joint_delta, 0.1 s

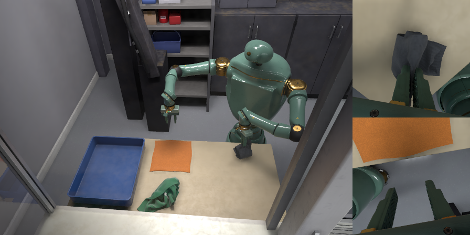R joints 89 58 -77 92 125 -117 -141, 518 -361 162, -1 0 -100, 54 -84 -1, 44. L joints 89 25 -96 122 111 -119 102, 379 92 91, 12 16 -98, -58 -79 -20, 7. Torso joints 296. Base. Camera 1465 401 1334, -58 -44 -68, -57 82 -4

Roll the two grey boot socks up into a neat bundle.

R502500500501502499501500 L493418446485482466598497 T499 B500500500
